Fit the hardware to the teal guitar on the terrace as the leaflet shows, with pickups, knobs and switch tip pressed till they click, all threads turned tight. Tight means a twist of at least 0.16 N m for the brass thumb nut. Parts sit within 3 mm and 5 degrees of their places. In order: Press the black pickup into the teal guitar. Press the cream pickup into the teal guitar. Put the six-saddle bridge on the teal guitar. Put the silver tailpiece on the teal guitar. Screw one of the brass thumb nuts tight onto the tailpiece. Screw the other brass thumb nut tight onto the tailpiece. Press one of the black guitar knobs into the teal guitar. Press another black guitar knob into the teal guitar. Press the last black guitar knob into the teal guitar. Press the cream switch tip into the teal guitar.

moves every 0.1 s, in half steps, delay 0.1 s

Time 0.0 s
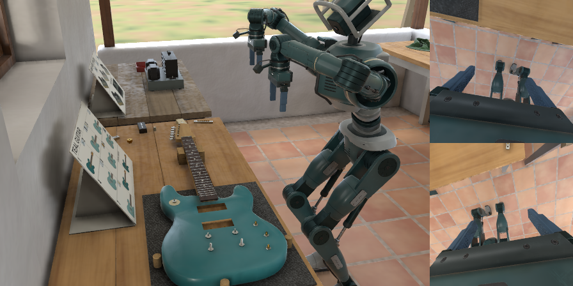C524 R543616701500600500485500599110e572573769 L556626606500600501483500599110e598581545

hold
R496500500500502500500
R484500504497512499500
R463502511496528500500
R436504521493546499500
R414510535490564499500e490526508
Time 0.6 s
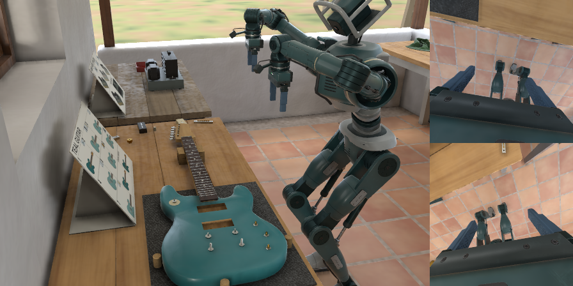C524 R538616702500600498498502600110e571574769 L556626606500600501483500599110e598581545

R397518554490578499500e490534510
R386530576492590498500e491538512
R386540596495598496500e490538510
R395550617499602494500e493538513
R411556629502600495500e496536514
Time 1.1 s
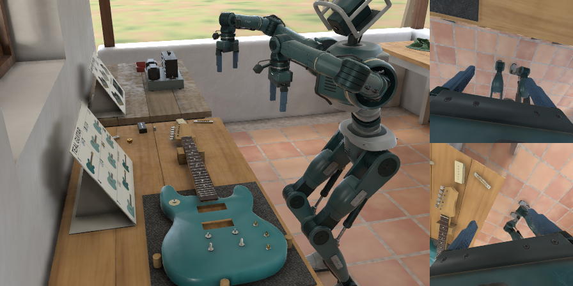C524 R510623721499600492568506573110e569582771 L556626605500600501483500599110e598581545

R429558632506594494500e500532512
R447556625509582495500e500528509
R465548608510568497500e500524509
R481536581508550498500
R491522550504530500500
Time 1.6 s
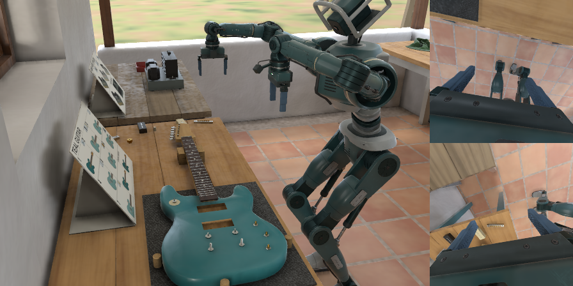C524 R496638754500600499600500504110e568591774 L556626606500600500483500599110e598581545

R496510523503512501500
hold
hold
hold
B503500502
B512499509
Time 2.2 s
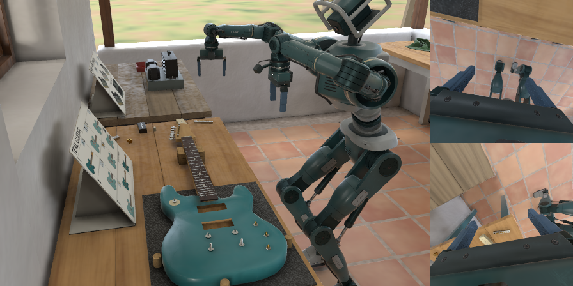C524 R496639757500600500600500498110e568592775 L556626606500600500483500599110e598581545

B525499519
B539499529
R496502497 B551499538
B559499544
B563499548
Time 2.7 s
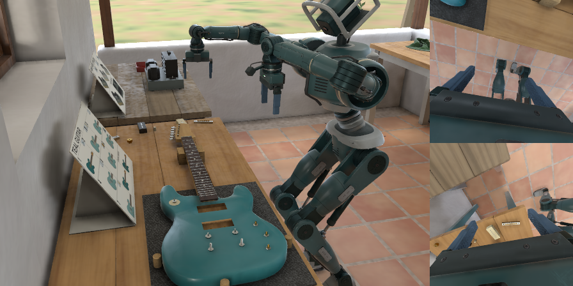C524 R474639743500600500600500506110e545592766 L546625597500600500476500597110e593581540

B564499549
B561499547
B555500542
B545500534
B533499525
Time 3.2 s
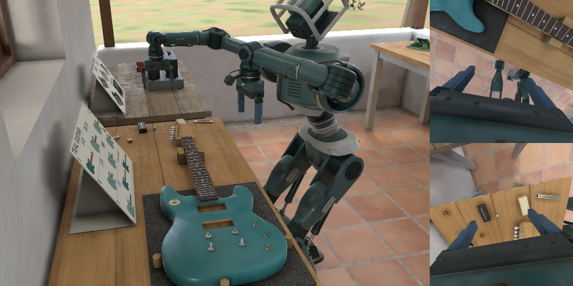C524 R431639707500600500597500523110e498591743 L527626576500600501460500592110e583581528

B520499515
hold
hold
hold
hold
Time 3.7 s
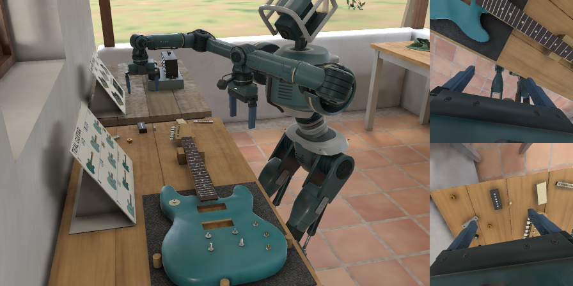C524 R420639695500600500596500528110e484591734 L522626569500600501455499589110e580581523

hold
hold
hold
R501534497500500500460
R499566494500500500460
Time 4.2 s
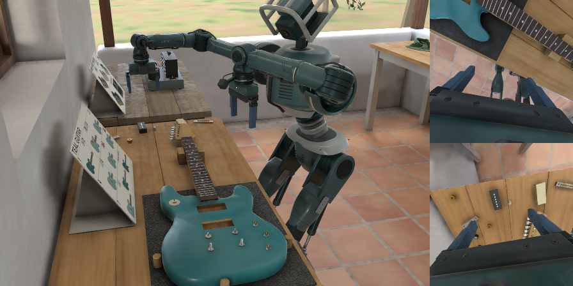C524 R421639696500600500596500528110e485591734 L522626569500600501455500589110e580581524

R498578496500500500460
R499564498500500500460
R500548500500500500463
R500532500
R500518500
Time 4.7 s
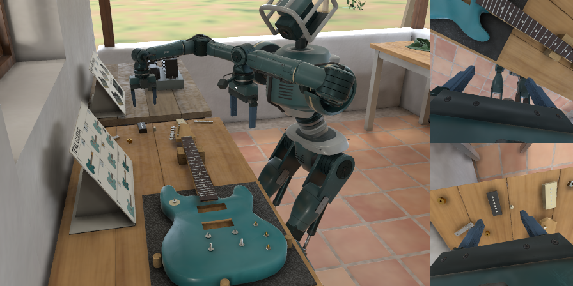C524 R420655695500600500596500528074e484597735 L522626569500600501455500589110e580581524

hold
R500502500
hold
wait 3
R480512497
R462526493500502500500
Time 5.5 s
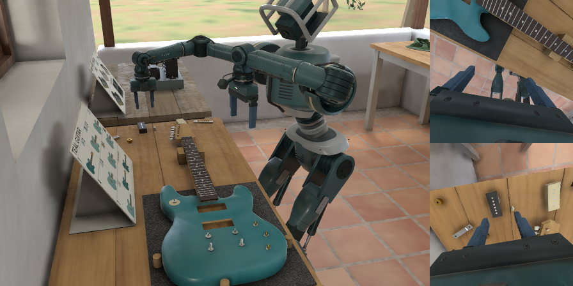C524 R420658695500600500596500528055e484598735 L522626569500600501455500589110e580581524

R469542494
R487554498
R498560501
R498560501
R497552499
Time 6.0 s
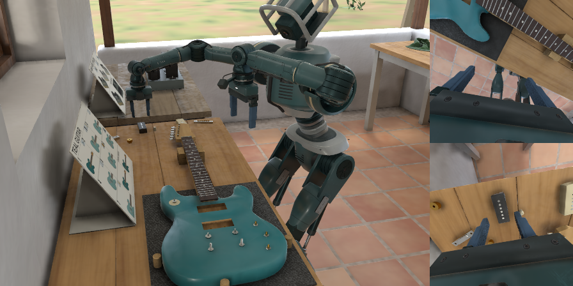C524 R415670694500600500596500528055e480604729 L522626569500600500455500589110e580581524

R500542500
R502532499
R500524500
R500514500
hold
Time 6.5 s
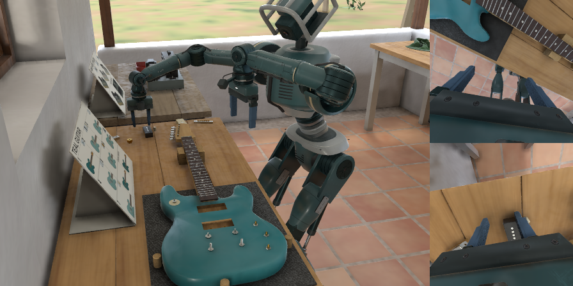C524 R415680694500600501596500528055e480607728 L522626569500600501455500589110e580581524

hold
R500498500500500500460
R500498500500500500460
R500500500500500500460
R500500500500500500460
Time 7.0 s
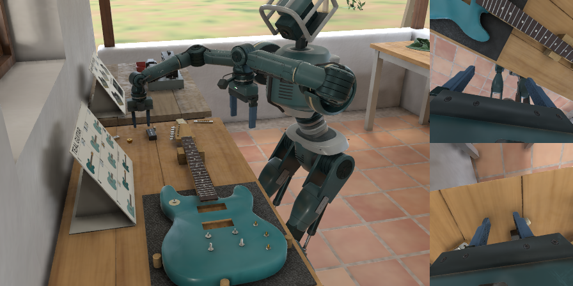C524 R415680694500600500596500528045e480607728 L522626569500600501455500589110e580581524

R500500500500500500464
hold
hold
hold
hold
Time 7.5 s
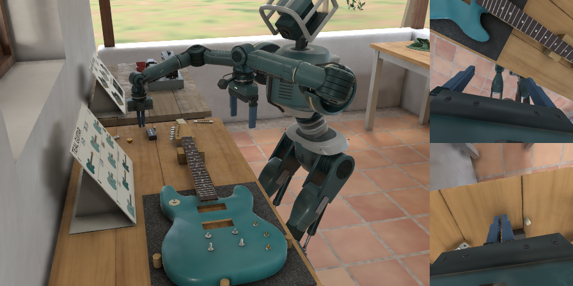C524 R415680694500600500596500528000e480607728 L522626569500600501455500589110e580581524

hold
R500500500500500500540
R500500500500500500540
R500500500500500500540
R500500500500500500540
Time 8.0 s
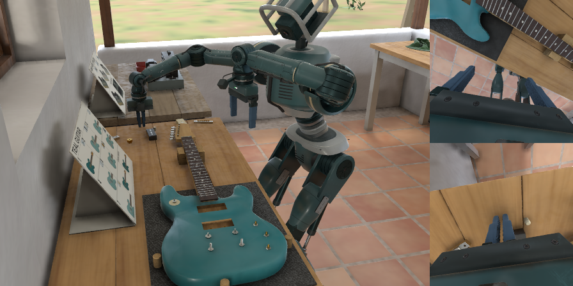C524 R415680694500600500596500528012e480607728 L522626569500600501455500589110e580581524

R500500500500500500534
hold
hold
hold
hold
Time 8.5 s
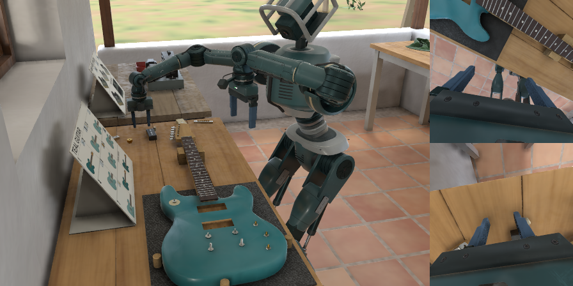C524 R415680694500600500596500528055e480607728 L522626569500600501455500589110e580581524

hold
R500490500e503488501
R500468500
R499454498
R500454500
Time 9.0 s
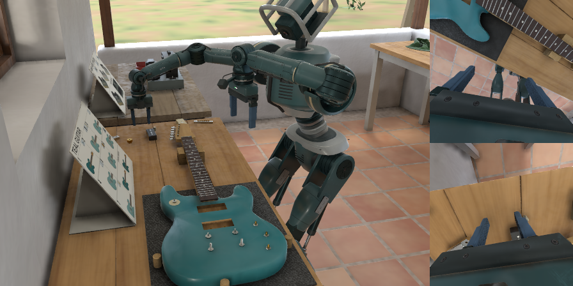C524 R415675694500600500596500528055e480605728 L522626569500600501455500589110e580581524

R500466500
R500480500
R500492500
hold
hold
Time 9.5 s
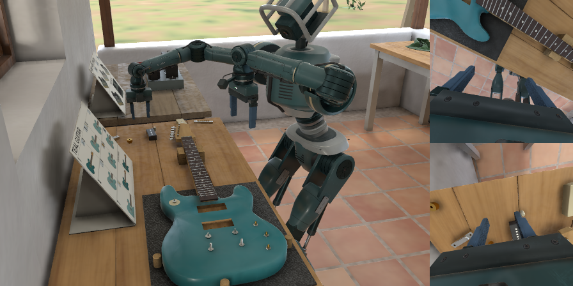C524 R415669694500600500596500528055e480602729 L522626569500600501455500589110e580581524

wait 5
R501500502
hold
hold
hold
R517486477
R536472453500498500500
R552464433500496500500
R555472429
